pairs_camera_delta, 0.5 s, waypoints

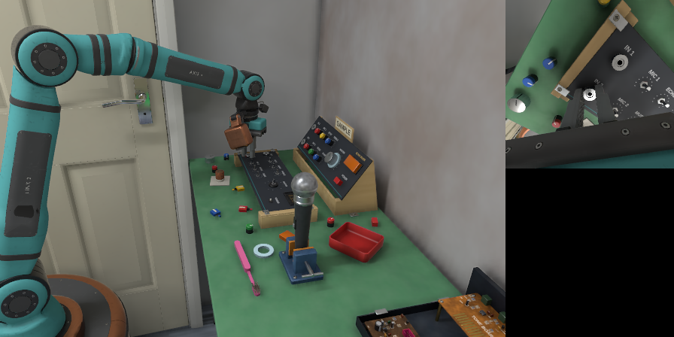R -14 -50 1285, 1 90 44, 91 18 -38, 18. Camera 571, -1 -90 -44

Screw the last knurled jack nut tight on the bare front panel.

position x=+0 y=+0 z=+1 rotation rx=-0.2 ry=-10.4 rz=-4.9 grip=+15
